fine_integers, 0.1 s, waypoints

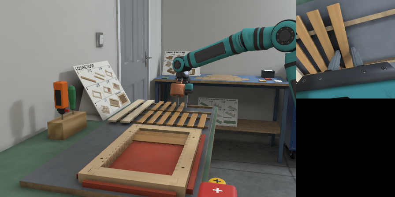R 601 -478 41, 0 1 -100, -98 19 0, 33. Camera 662 1038 387, 8 -98 -20, -100 -8 0
60076,-47796,4094,-19998,24145,27,3278

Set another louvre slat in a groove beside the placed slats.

60034,-47732,4059,-19888,24254,28,0
